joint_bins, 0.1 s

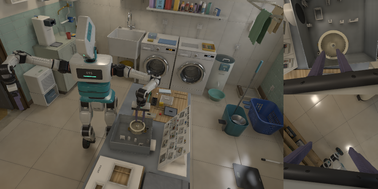R joints 141 59 -127 86 -67 101 -104, 450 -410 269, 0 0 -100, -82 -58 0, 128. L joints 77 74 -66 102 -91 102 21, 422 421 126, 0 0 -100, -10 -100 0, 38. Torso joints 360. Base. Camera 1364 372 1105, -79 4 -61, 0 100 7

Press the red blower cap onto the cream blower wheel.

128 128 128 128 128 128 128 255 127 139 130 132 131 128 137 76 128 128 128 128
